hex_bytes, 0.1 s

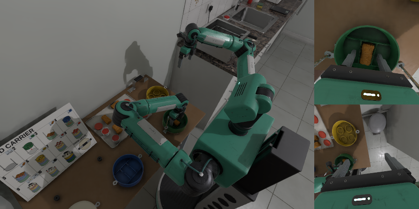R 239 723 948, -1 100 0, 65 0 76, 110. L 201 999 674, 0 100 0, 68 0 74, 66. Base. Camera 1034, 6 78 63, 100 -8 0

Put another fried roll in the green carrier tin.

8008008008008008000008008008008067F980045C800800800
